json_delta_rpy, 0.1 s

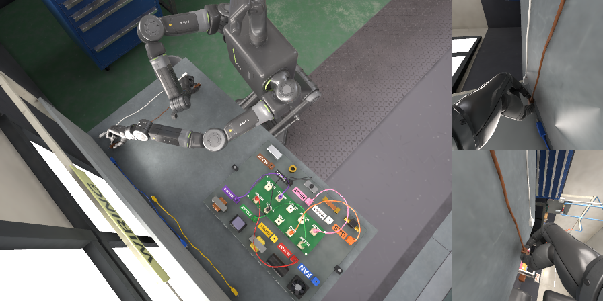R 277 -152 22, -78 -9 -62, 12 -99 0, 2, tips 15 34 124, 16 58 125, 7 44 65, -10 41 59, -21 40 53. L 750 -89 22, 78 10 -62, -13 99 0, 2, tips 15 -33 124, 16 -56 126, 7 -44 65, -10 -41 58, -22 -41 52. Base. Camera 539 564 1169, -17 -29 -94, -85 53 -1

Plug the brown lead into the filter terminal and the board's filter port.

{"right": {"position": {"x": 2.2, "y": 1.0, "z": 22.2}, "grip": 0.00, "middle": {"middle_x": 0.1, "middle_y": 1.1, "middle_z": -1.4}, "ring": {"ring_x": 0.1, "ring_y": 1.5, "ring_z": -1.3}}, "left": {"position": {"x": -2.2, "y": 0.8, "z": 23.3}, "grip": 0.00, "middle": {"middle_x": 0.1, "middle_y": -1.1, "middle_z": -1.4}}}
